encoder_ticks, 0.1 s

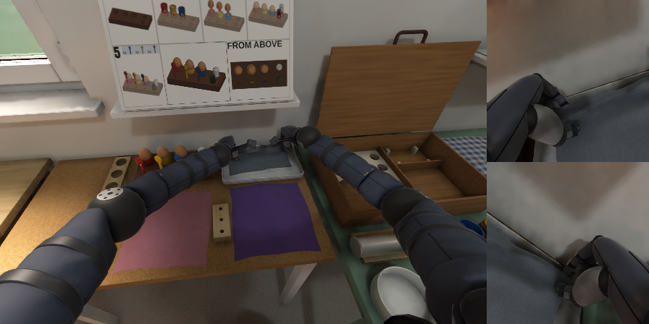R joints 49 34 -50 63 -151 41 -146, 736 -313 32, 24 -2 -97, 97 -5 24, 6, tips 15 31 124, 15 62 125, 6 43 74, -10 40 66, -21 39 59. L joints 67 -7 -93 37 26 -31 87, 730 -115 30, 24 -34 -91, -97 -3 -24, 8, tips 15 -30 124, 15 -63 126, 6 -43 74, -10 -40 66, -21 -39 59. Torso joints 664. Base. Head -12 46. Camera 129 -17 617, 68 -14 -72, -21 -98 0
2600,2439,1484,2768,327,2509,384,6,15,31,124,15,62,125,6,43,74,-10,40,66,-21,39,59,2812,1964,992,2467,2345,1692,3039,8,15,-30,124,15,-63,126,6,-43,74,-10,-40,66,-21,-39,59,664,0,0,2048,1913,2571

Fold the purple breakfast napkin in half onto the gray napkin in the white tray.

2602,2440,1484,2771,328,2511,384,6,15,31,124,15,62,125,6,43,74,-10,40,66,-21,39,60,2813,1966,993,2472,2346,1689,3038,8,15,-30,124,15,-64,125,6,-43,74,-10,-40,66,-21,-39,59,664,0,0,2048,1913,2571
